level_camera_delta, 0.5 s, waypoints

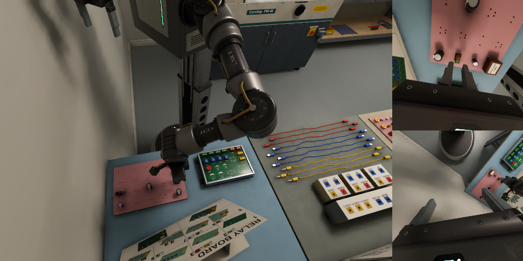R -286 300 625, 0 100 0, 88 0 -47, 110. L -41 745 317, 0 100 1, -24 0 97, 21. Camera 813, 4 80 60, 100 -5 0

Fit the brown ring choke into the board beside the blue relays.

R500500500500500500500 L495505497500500500500
